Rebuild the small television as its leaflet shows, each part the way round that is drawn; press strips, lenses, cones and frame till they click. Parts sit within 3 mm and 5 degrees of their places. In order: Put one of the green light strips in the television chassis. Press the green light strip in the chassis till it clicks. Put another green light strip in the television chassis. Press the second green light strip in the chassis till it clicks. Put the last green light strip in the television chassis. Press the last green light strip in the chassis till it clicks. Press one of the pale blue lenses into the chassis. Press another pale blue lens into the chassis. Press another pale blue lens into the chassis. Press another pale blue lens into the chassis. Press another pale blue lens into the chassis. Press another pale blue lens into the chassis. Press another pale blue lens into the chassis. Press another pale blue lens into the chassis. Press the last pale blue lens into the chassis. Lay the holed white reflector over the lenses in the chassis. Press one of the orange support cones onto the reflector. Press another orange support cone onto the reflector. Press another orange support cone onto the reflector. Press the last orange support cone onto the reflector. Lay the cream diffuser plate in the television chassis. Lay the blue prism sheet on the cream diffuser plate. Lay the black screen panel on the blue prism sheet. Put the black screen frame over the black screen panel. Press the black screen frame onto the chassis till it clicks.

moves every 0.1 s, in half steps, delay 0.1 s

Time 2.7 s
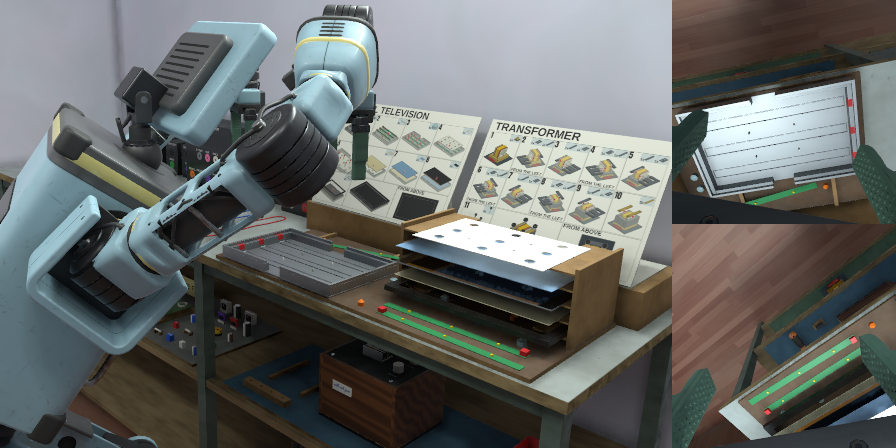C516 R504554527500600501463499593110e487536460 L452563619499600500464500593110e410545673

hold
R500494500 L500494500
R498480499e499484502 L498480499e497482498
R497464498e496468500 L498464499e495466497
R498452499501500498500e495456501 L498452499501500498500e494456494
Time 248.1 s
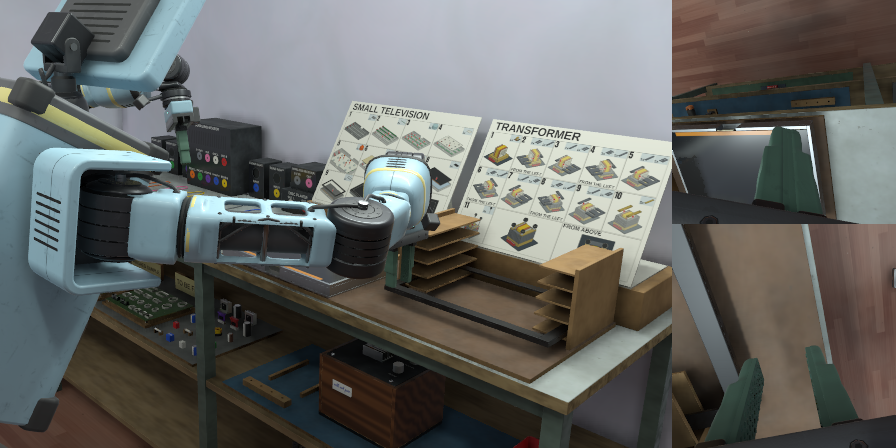C516 R534616566499600499430499428034e509571493 L420576641517594471466533588000e334548650

B519465499
B518467499
B516470499
B514474499
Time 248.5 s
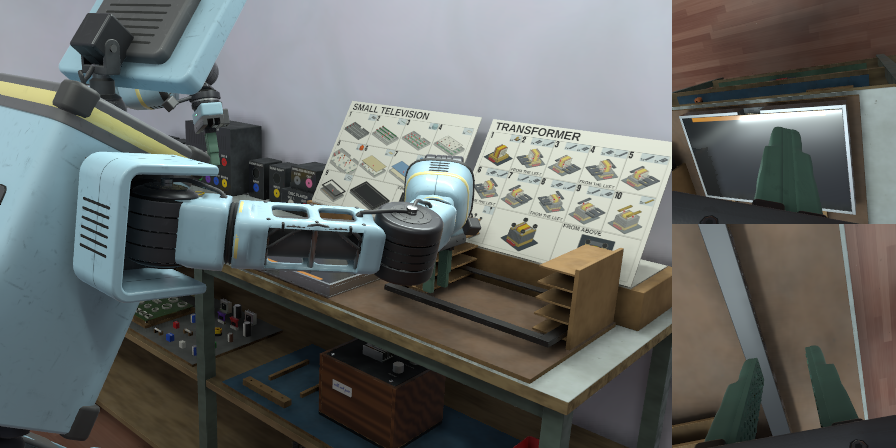C516 R551617560499600499430499429034e526571488 L437576636517594471466533588000e351548646

B512478499
B510482499
B507487500
B505492500
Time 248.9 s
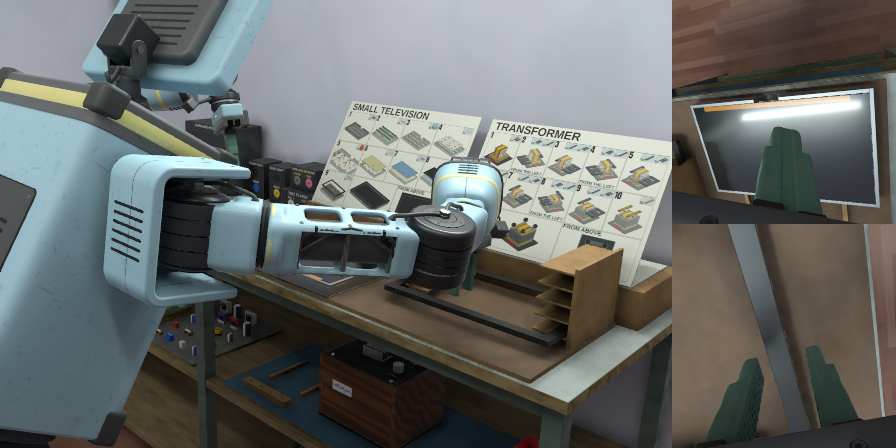C516 R561617557499600499430499429034e537571485 L447576633517594471466533588000e363548643

hold
hold
hold
hold
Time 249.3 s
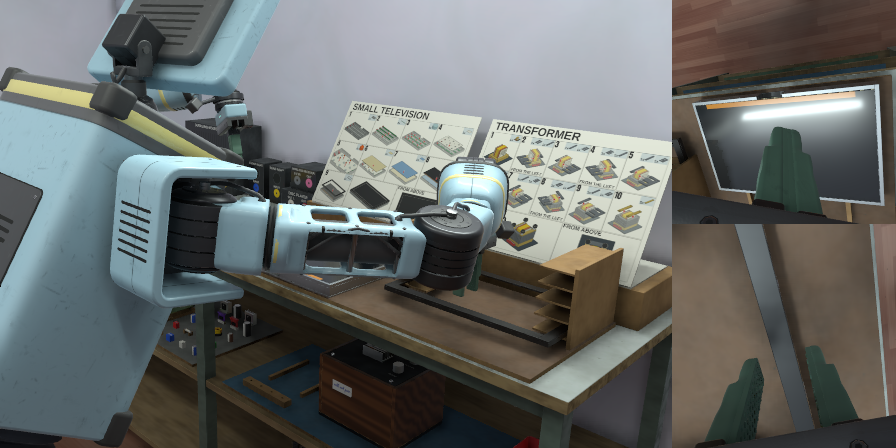C516 R562616557499600499430499429034e539571484 L448576633517594471466533588000e365548642

hold
hold
hold
R500502500
R498518503500498500500
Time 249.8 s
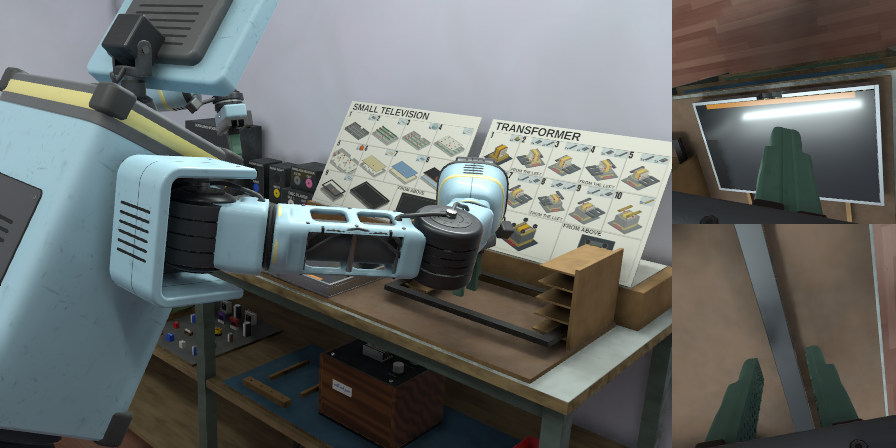C516 R562616557499600499430499429034e539571484 L449576633517594471466533588000e365548642

R498534508
R498536508500498500500
R500530504
R499526502
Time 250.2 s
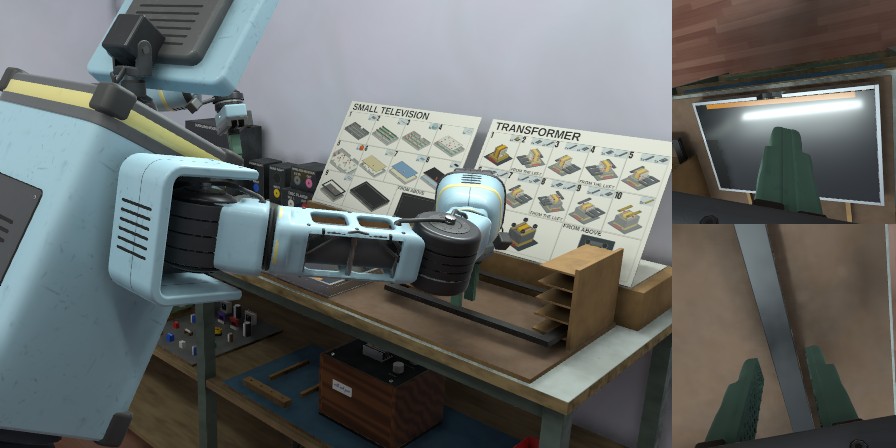C516 R562623558499600499431499428034e539573485 L449576633517594471466533588000e365548642

R499522502
R500512500
hold
hold
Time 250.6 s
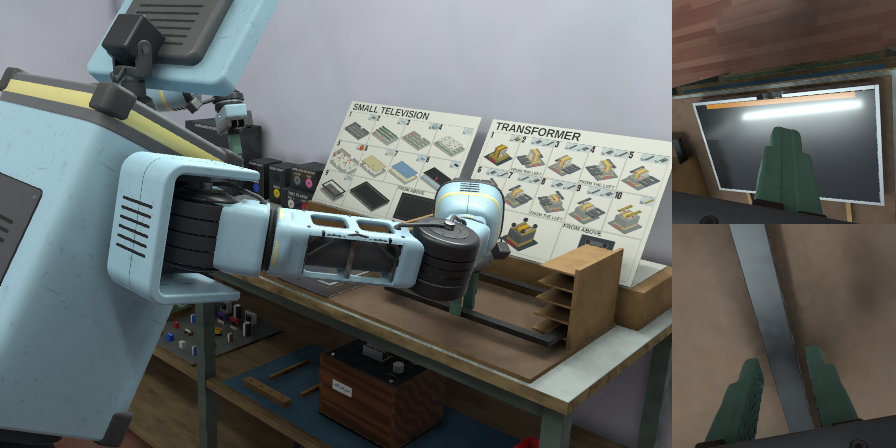C516 R562626558499600499431499428034e539575485 L449576633517594471466533588000e365548642

R500500500500500500476
hold
hold
hold
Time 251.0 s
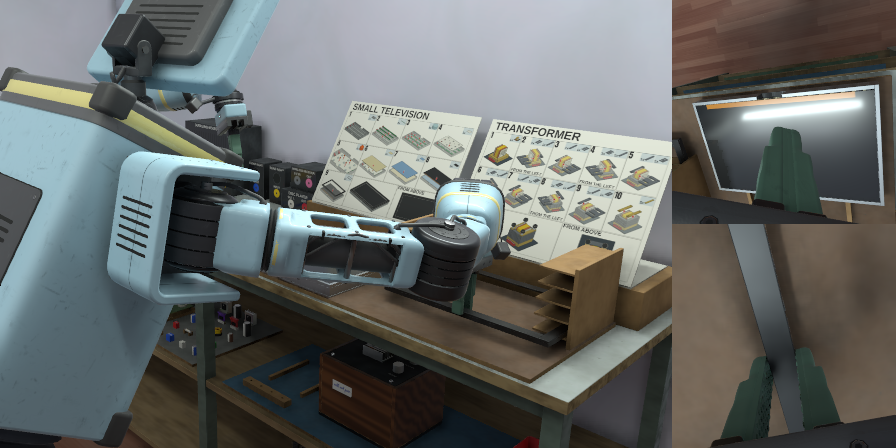C516 R562626558499600499431499428020e539575485 L449576633517594471466533588000e365548642

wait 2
R494492494
R486486487
R476486474
R462492462
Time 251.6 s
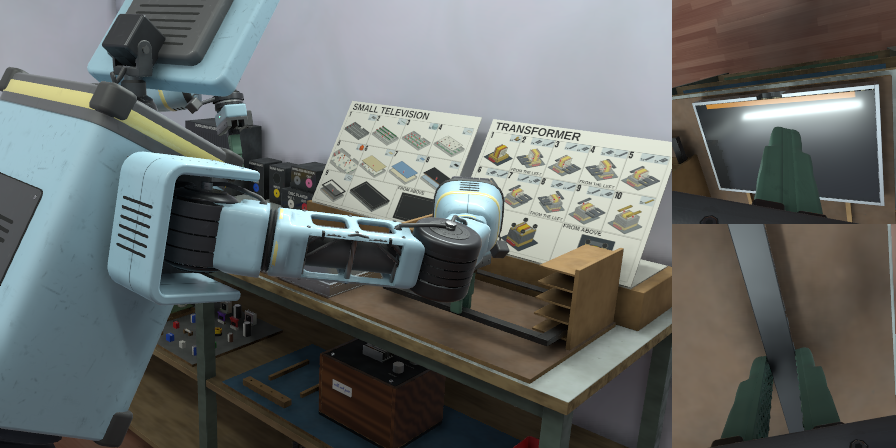C516 R560625557499600499431499428020e539575484 L449576633517594471466533588000e365548642

R448498446502500501500
R440498437e501498422
R435500432e499494423
R434500431
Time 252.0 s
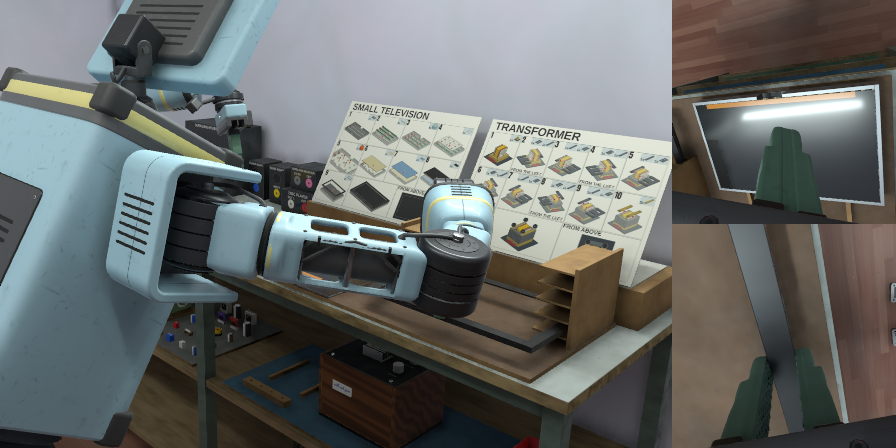C516 R550624546499600500431499428020e540575470 L449576633517594471466533588000e365548642

R435500432
R436498435
R444498442
R451498453
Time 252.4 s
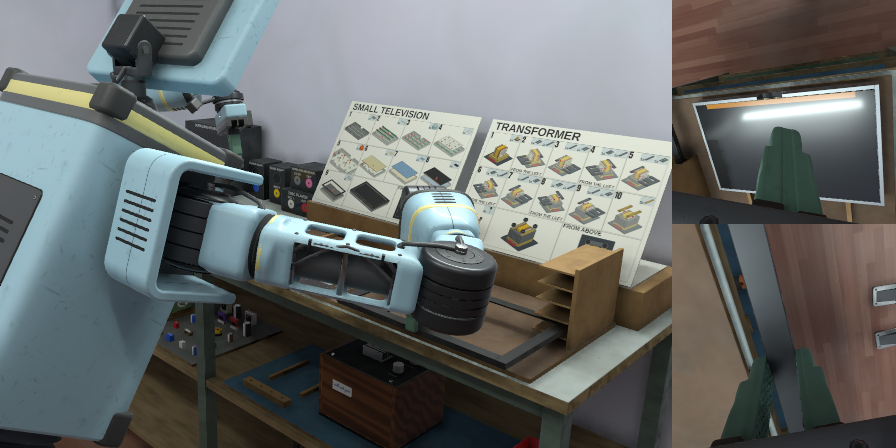C516 R534624530499600500431499428020e537574451 L449576633517594471466533588000e365548642

R454494476
R453486498
R453482521
R455482538e512498551
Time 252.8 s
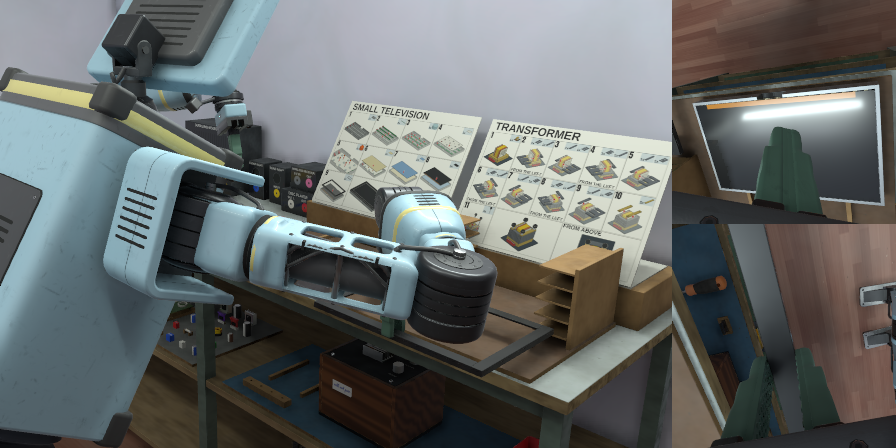C516 R524622526499600499431499428020e537574451 L449576633517594471466533588000e365548642

R441490558e514504575
R425496572e512514599
R414500584e505518619
R409498588e495518627
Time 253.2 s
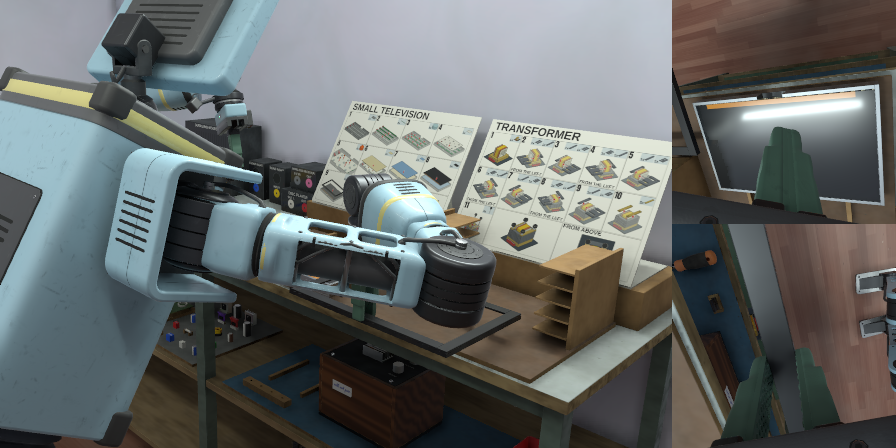C516 R512620537499600499431499428020e539575465 L449576633517594471466533588000e365548642

R408498590503498499500e483512632
R408500590e473510630
R408498590e463498627
R406498589e457476621
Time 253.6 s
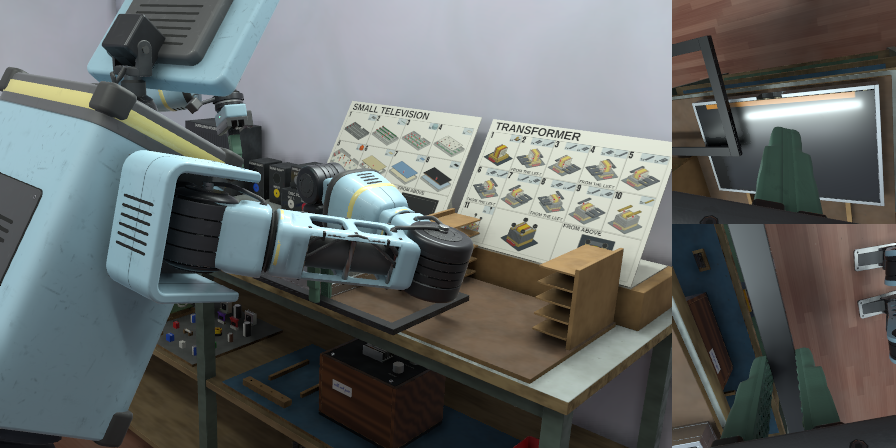C516 R493620556500600499431499427020e536578494 L449576633517594471466533588000e365548642

R406498589e449476616
R408500590e436492611
R414500591e426498603
R425498593e424492590
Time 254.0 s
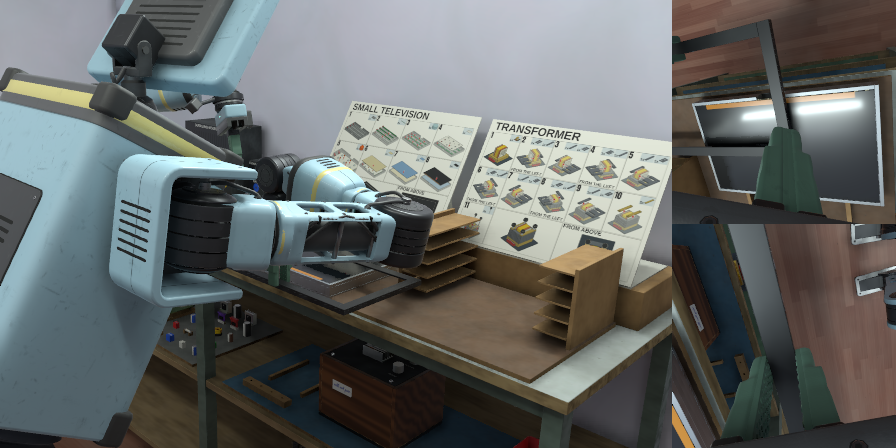C516 R472620575500600499431499427020e525575520 L449576633517594471466533588000e365548642

R451500592e433490572
R477500591
R502502587
R521500584
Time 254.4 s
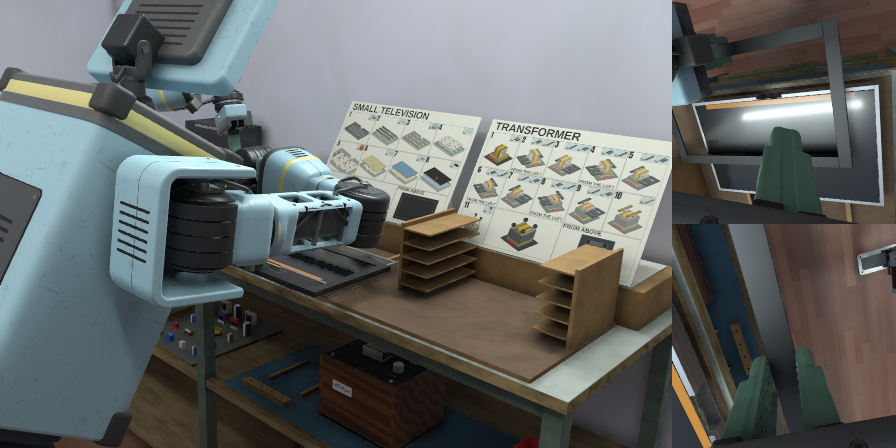C516 R460620595499600499431499427020e509574536 L449576633517594471466533588000e365548642

R532500581
R533502575
R529502561
R522500545
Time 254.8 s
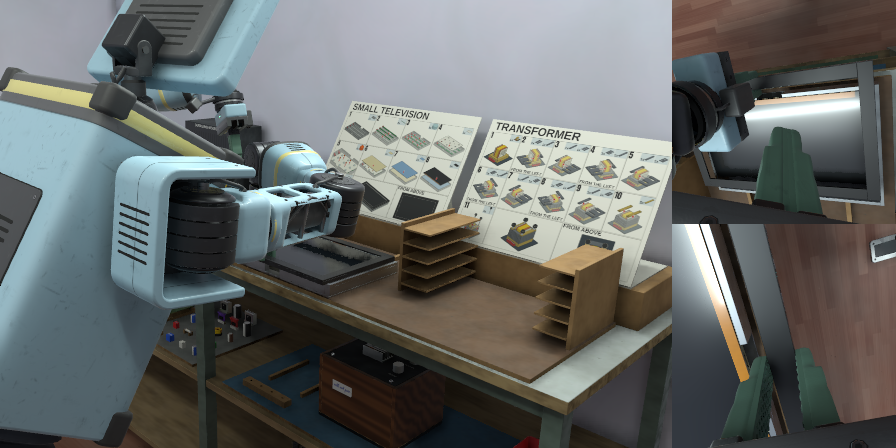C516 R465621612499600499431498427020e499571544 L449576633517594471466533588000e365548642

R514498524
hold
R504500500
R503500499
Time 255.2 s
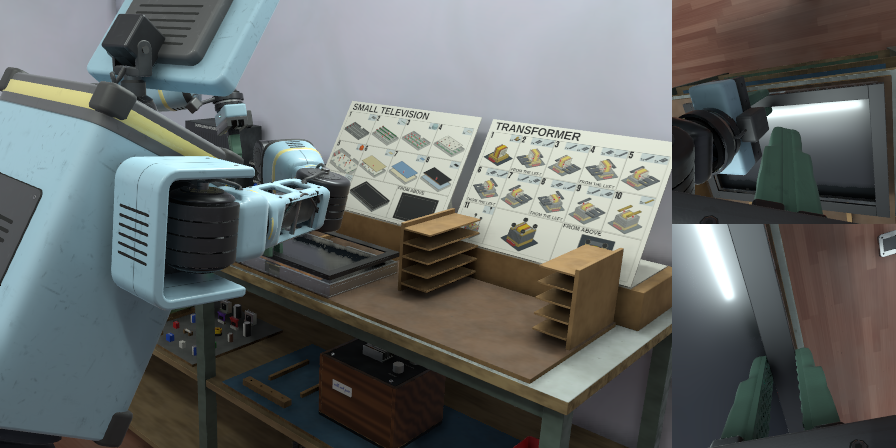C516 R467621618499600499431499427020e494570546 L449576633517594471466533588000e365548642

hold
hold
R503508502496500502500
R503514502495502504500
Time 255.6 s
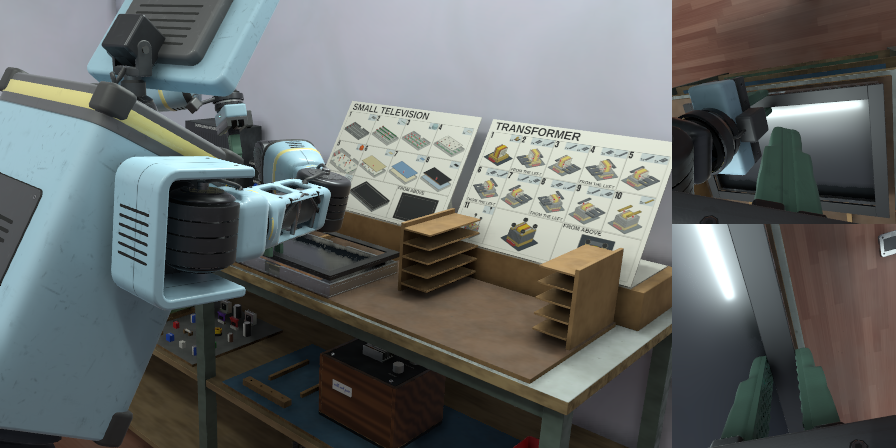C516 R468621618499600499431499427020e495571546 L449576633517594471466533588000e365548642

R501510503496502502500
R499504502
hold
R499502497501500498500
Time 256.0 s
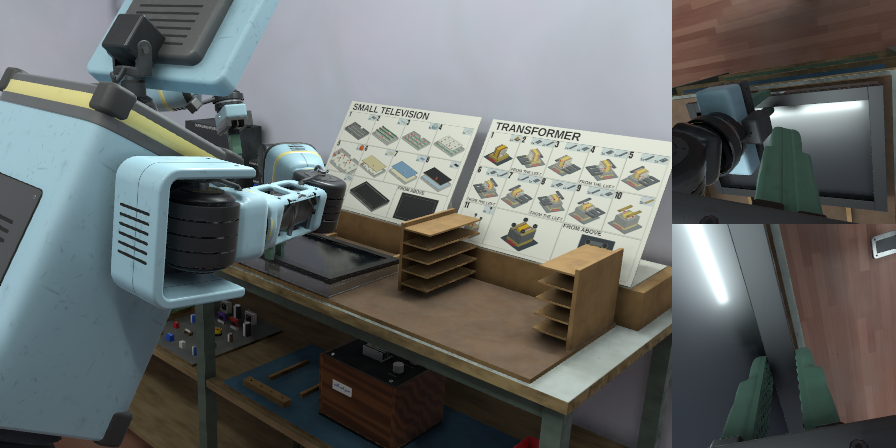C516 R468623619497600496431495428020e493571547 L449576633517594471466533588000e365548642

R499504497
R498508499504500498500
R500508500504500498500
R500506500
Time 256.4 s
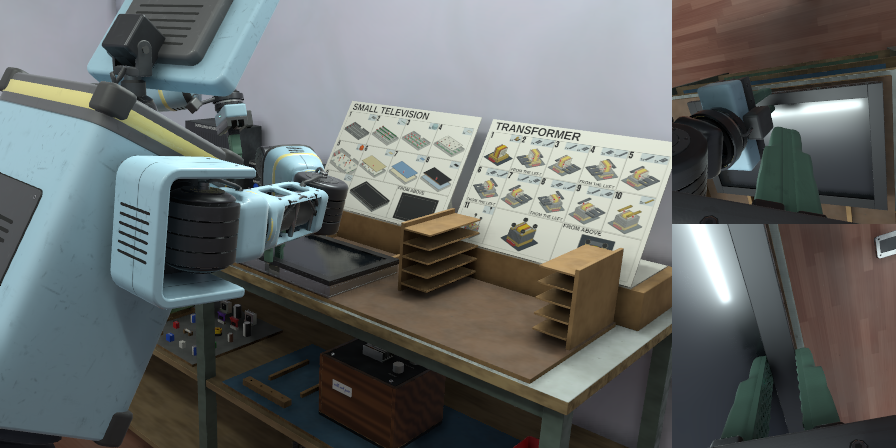C516 R467625618498600498431497428020e493572547 L449576633517594471466533588000e365548642

R500504500501500498500
R500502500501500498511
R500500500500500500500
hold
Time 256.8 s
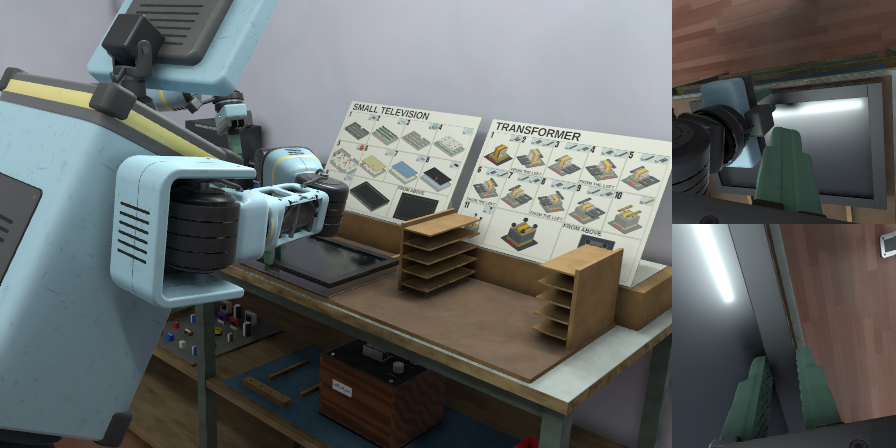C516 R468625618499600499431498428028e494573546 L449576633517594471466533588000e365548642

hold
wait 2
R505480499500502500500 L503522518505502503500
R515462497500504500470e512476495 L510544538510506506500
R544468491500514500500e530480485 L514564555514510508500
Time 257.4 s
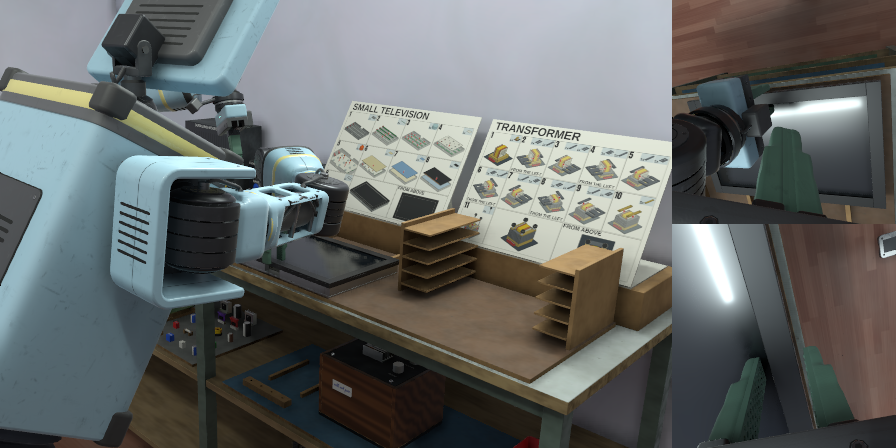C516 R468624618499600499430498428031e494572546 L449577634517595473466531589000e366549642

R575486483500522500500e547490474 L517576566517512507500
R592496477500526500500 L516582572518512508500
R592498477500528500500 L516580572520512509500
R592496477500528500500 L518580573520510509500
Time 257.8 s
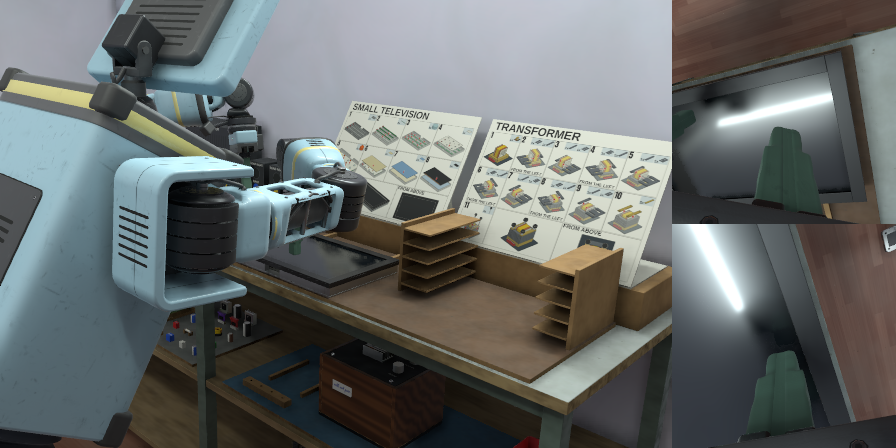C516 R482619615499600499421499439000e503569541 L452593648509598482472519594000e372553643

R592496477500528500500 L518580568518510508500e537516496
R594498478500530500500 L515572557517510507500e533516496
R590498481500528500500 L511560545513508505500
R580502482500524500500 L506552529508504502500
